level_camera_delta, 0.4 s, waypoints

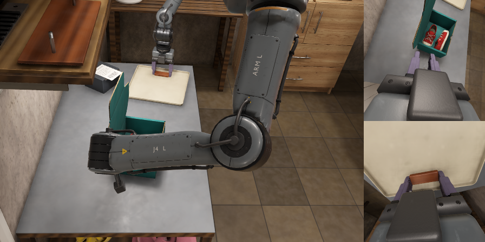R -20 946 1435, 0 100 0, -99 0 14, 69. L -133 752 711, -7 70 71, 99 -2 11, 26. Base. Camera 964, 5 66 75, 100 -8 0

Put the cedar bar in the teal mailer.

R500484500500500500494 B500500500
